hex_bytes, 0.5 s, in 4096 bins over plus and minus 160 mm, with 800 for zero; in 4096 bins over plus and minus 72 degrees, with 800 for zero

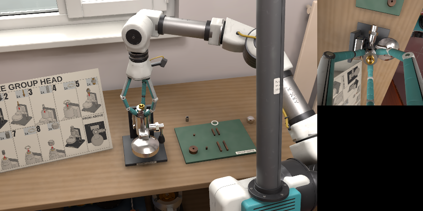R -71 743 936, 0 100 0, -16 0 -99, 29, tips 0 -21 198, 19 11 199, -18 11 199. Base. Camera 928, -1 61 79, 100 2 0

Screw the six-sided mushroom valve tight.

7FF7FA8067FC8007D9CE580065289EA1D92A9065FD93E900800800800
